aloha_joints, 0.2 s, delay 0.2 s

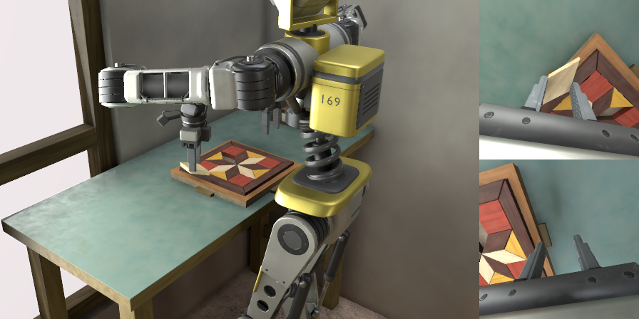R joints 86 76 -115 134 -112 70 -112, 280 -276 88, 0 0 -100, -9 -100 0, 46. L joints 84 22 -110 111 -104 72 -65, 341 46 78, 0 1 -100, 38 -92 0, 38. Torso joints 462. Base. Camera -510 1144 782, 48 -75 -45, -84 -54 1
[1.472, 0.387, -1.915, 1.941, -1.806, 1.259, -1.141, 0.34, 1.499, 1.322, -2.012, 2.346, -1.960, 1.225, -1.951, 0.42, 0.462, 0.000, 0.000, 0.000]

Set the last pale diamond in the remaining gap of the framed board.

[1.431, 0.057, -1.877, 1.686, -1.757, 1.281, -1.373, 0.25, 1.517, 1.435, -1.997, 2.326, -1.923, 1.233, -2.093, 0.42, 0.462, 0.000, 0.000, 0.000]
